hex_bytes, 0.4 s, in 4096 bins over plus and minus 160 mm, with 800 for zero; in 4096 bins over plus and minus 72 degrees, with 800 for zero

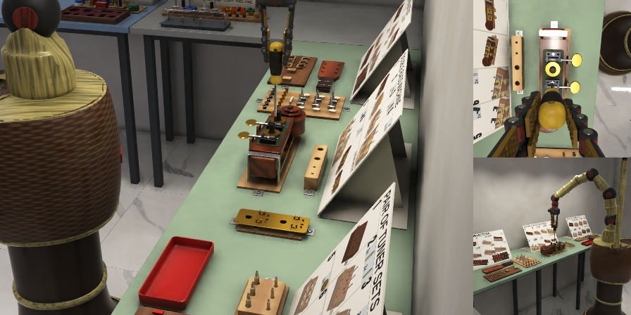R 93 494 1455, 1 100 -1, -98 1 19, 31. Camera 779, 0 47 88, 100 0 0

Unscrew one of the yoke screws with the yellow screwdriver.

7F7805828800800800D61
